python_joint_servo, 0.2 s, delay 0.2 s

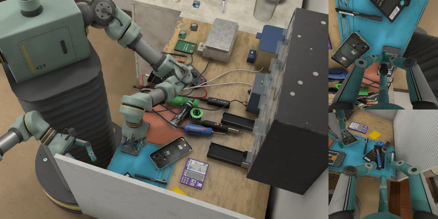R joints 78 31 -126 142 15 -94 -131, 411 -30 141, 71 50 -50, 49 -86 -15, 36, tips 0 -26 146, 23 13 147, -22 12 146. L joints 46 34 -53 123 127 -153 -140, 392 165 98, 0 0 -100, -9 -100 0, 6, tips 0 14 146, 9 -5 147, -8 -3 146. Torso joints 377. Base. Camera 1015 -79 1259, -50 29 -82, 48 87 1
right.servo_j([1.355, 0.543, -2.206, 2.482, 0.259, -1.642, -2.280])
right.gripper.move(0.036)
right.move_thumb(0.000, -0.026, 0.146)
right.move_index(0.023, 0.013, 0.147)
right.move_middle(-0.022, 0.012, 0.146)
left.servo_j([0.795, 0.593, -0.921, 2.148, 2.211, -2.667, -2.442])
left.gripper.move(0.006)
left.move_thumb(0.000, 0.014, 0.146)
left.move_index(0.009, -0.005, 0.147)
left.move_middle(-0.008, -0.003, 0.146)
torso.move(0.377)
base.move(0.000, 0.000, 0.000)

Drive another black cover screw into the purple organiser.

right.move_thumb(0.000, -0.025, 0.146)
right.move_index(0.022, 0.013, 0.146)
left.servo_j([0.776, 0.586, -0.906, 2.151, 2.209, -2.690, -2.503])
left.gripper.move(0.018)
left.move_thumb(0.000, -0.014, 0.128)
left.move_index(-0.011, 0.014, 0.130)
left.move_middle(0.011, 0.016, 0.129)
